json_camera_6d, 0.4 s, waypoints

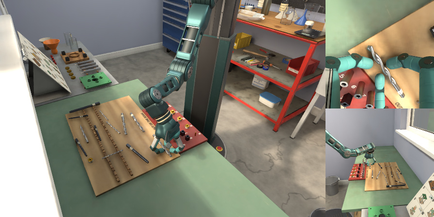R 16 168 860, -1 80 60, -88 -29 37, 27, tips 0 -22 137, 19 11 137, -19 11 137. Base. Camera 657, 1 -80 -60
{"arm": {"position": [0.016, 0.168, 0.860], "rotation": [-0.476, 0.523, -0.708, -0.880, -0.293, 0.374], "gripper": 0.027, "thumb": [0.000, -0.022, 0.137], "index": [0.019, 0.011, 0.137], "middle": [-0.019, 0.011, 0.137]}, "base": [0.000, 0.000, 0.000]}

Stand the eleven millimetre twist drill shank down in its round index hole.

{"arm": {"position": [0.015, 0.168, 0.860], "rotation": [-0.475, 0.522, -0.708, -0.880, -0.293, 0.374], "gripper": 0.017, "thumb": [0.000, -0.016, 0.137], "index": [0.015, 0.008, 0.137], "middle": [-0.015, 0.008, 0.137]}, "base": [0.000, 0.000, 0.000]}
